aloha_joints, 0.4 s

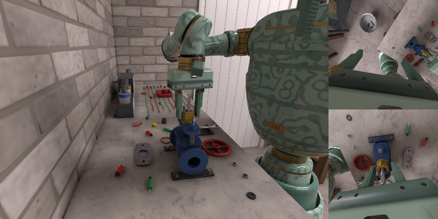R joints 93 22 -77 96 -140 126 132, 498 -70 157, 0 0 -100, 97 -24 0, 43. L joints 133 39 -99 86 162 -131 95, 513 231 356, 0 0 -100, 0 -100 0, 110. Torso joints 269. Base. Camera 770 288 334, -45 -82 -35, -88 48 0
[2.320, 0.687, -1.721, 1.498, 2.826, -2.285, 1.662, 1.00, 1.623, 0.380, -1.346, 1.670, -2.452, 2.192, 2.308, 0.39, 0.269, 0.000, 0.000, 0.000]

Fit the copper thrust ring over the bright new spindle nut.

[2.320, 0.687, -1.721, 1.498, 2.825, -2.285, 1.662, 1.00, 1.664, 0.383, -1.338, 1.670, -2.431, 2.223, 2.300, 0.39, 0.270, 0.000, 0.000, 0.001]
